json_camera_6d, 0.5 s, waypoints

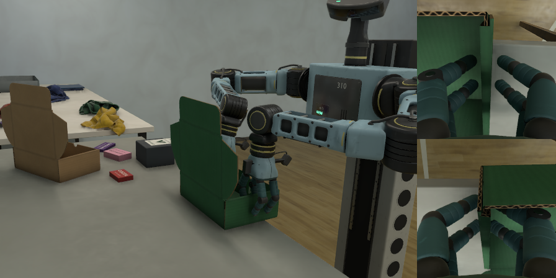R 19 115 1159, -25 96 9, 49 20 -85, 8, tips 19 -13 129, 19 10 128, -19 9 126, -19 -12 129. L 119 166 948, -7 96 26, 48 26 -84, 24, tips 19 20 131, 19 -20 131, -19 -19 131, -19 20 131. Base. Camera 1210, 2 -97 -24
{"right": {"position": [0.019, 0.115, 1.159], "rotation": [0.835, 0.173, 0.522, 0.489, 0.203, -0.849], "gripper": 0.008, "thumb": [0.019, -0.013, 0.129], "index": [0.019, 0.010, 0.128], "middle": [-0.019, 0.009, 0.126], "ring": [-0.019, -0.012, 0.129]}, "left": {"position": [0.119, 0.166, 0.948], "rotation": [0.872, -0.067, 0.485, 0.484, 0.258, -0.836], "gripper": 0.024, "thumb": [0.019, 0.020, 0.131], "index": [0.019, -0.020, 0.131], "middle": [-0.019, -0.019, 0.131], "ring": [-0.019, 0.020, 0.131]}, "base": [0.000, 0.000, 0.000]}

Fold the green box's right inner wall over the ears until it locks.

{"right": {"position": [0.019, 0.116, 1.160], "rotation": [0.835, 0.174, 0.521, 0.488, 0.203, -0.849], "gripper": 0.005, "thumb": [0.019, -0.013, 0.129], "index": [0.019, 0.008, 0.126], "middle": [-0.019, 0.009, 0.127], "ring": [-0.019, -0.008, 0.126]}, "left": {"position": [0.120, 0.088, 0.931], "rotation": [0.872, -0.067, 0.485, 0.484, 0.258, -0.836], "gripper": 0.028, "thumb": [0.019, 0.022, 0.131], "index": [0.019, -0.022, 0.131], "middle": [-0.019, -0.023, 0.131], "ring": [-0.019, 0.022, 0.131]}, "base": [0.000, 0.000, 0.000]}
